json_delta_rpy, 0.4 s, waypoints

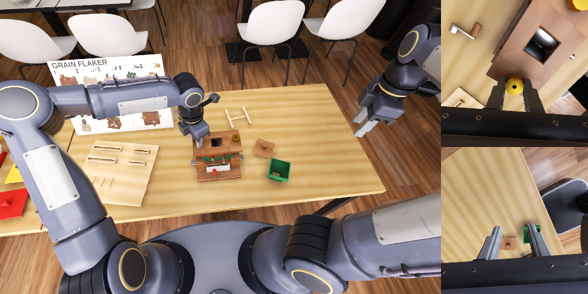R 343 -419 299, -1 0 -100, -92 39 1, 40. L 442 29 155, 0 0 -100, -87 -50 0, 26. Base. Camera 41 -9 733, 53 -6 -84, -11 -99 0

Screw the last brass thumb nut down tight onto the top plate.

{"right": {"position": {"x": 0.6, "y": 0.6, "z": -0.2}}, "left": {"position": {"x": 0.2, "y": 0.7, "z": -0.7}, "rotation": {"roll": -0.2, "pitch": 0.0, "yaw": -8.0}, "grip": 0.00}}
